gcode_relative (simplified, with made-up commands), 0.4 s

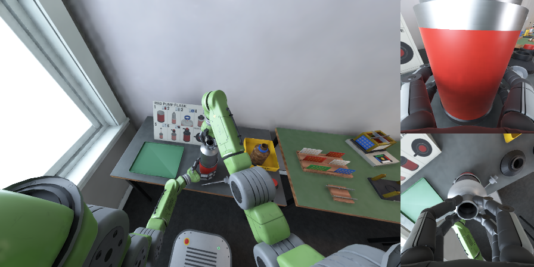R 527 29 303, -1 1 -100, -50 -87 0, 16, tips 20 -15 145, 18 17 145, -18 17 145, -18 -16 145. L 526 30 57, 71 -69 -13, -70 -71 0, 103, tips 18 61 147, 18 -59 147, -18 -58 147, -18 60 147. Base. Camera 111 13 853, 65 10 -75, 16 -99 0

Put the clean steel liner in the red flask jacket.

T1 G91 G1 X0.1 Y-0.7 Z-64.3 A0.0 B0.0 C0.0 S1.5
T2 G91 G1 X0.0 Y0.0 Z0.0 A0.0 B0.0 C0.0 S88.1
